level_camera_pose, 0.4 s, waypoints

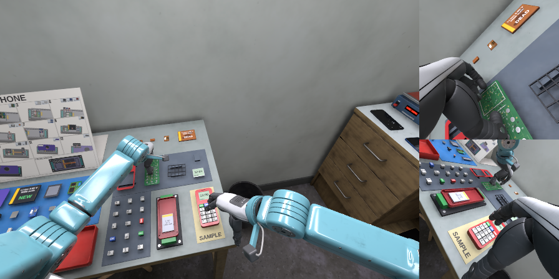R 34 547 228, -17 98 -7, -63 -6 77, 96, tips 15 -12 123, 21 106 124, 4 106 125. L -223 625 489, 0 100 -1, 19 -1 -98, 29, tips 16 -16 107, 16 -78 108, 6 -44 74. Base. Camera 1455, 0 71 71, 100 0 0
R509637307483598493437494577096t500500500i500500500m500500500 L444656372500600499519499402029t500500500i500500500m500500500 B500500500

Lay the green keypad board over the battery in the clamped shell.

L444657372500600499519499402023t501495499i501505500
